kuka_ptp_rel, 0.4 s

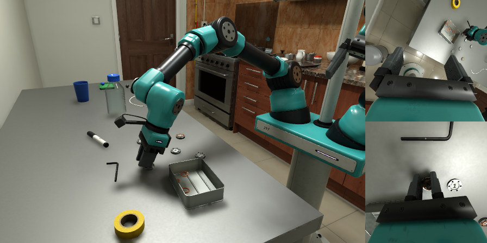R joints -9 62 60 141 -46 41, 817 -63 29, 36 -9 -93, -19 -98 2, 21. L joints -8 0 126 -40 25 -129, 524 303 303, 57 -9 -81, 22 -94 26, 94. Camera 1044 505 407, -49 -78 -39, -85 53 1

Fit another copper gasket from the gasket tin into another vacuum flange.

R: PTP_REL {A1 0.07, A2 0.15, A3 -0.01, A4 -0.07, A5 0.14, A6 0.05}
R: GRIP(18.2)
